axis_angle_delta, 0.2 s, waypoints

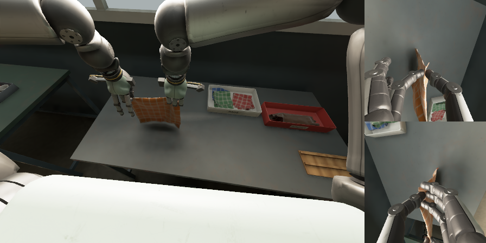R 488 65 1062, 28 6 -96, -96 1 -28, 0, tips 0 -8 145, 23 0 145, 0 9 148, -23 -4 145. L 490 265 1061, 28 6 -96, 96 -1 28, 0, tips 0 8 145, 23 -77 145, 0 -8 147, -23 -78 145. Base. Head 5 56. Camera 127 8 1443, 55 5 -83, 9 -100 0

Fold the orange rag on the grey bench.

right position: -2.0 -1.9 0.2; rotation: -0.57 -0.61 -0.56 1.3; gripper: 0.0; thumb: 0.0 0.9 -0.4; index: 0.0 0.0 0.0; middle: 0.0 -0.9 -0.3; ring: 0.0 0.0 0.0
left position: -1.9 -2.0 0.2; rotation: -0.76 -0.37 -0.53 1.3; gripper: 0.0; thumb: 0.0 -1.1 -0.5; index: 0.0 0.0 0.0; middle: 0.0 1.6 -0.7; ring: 0.0 0.0 0.0
base: 0.0 0.0 0.0
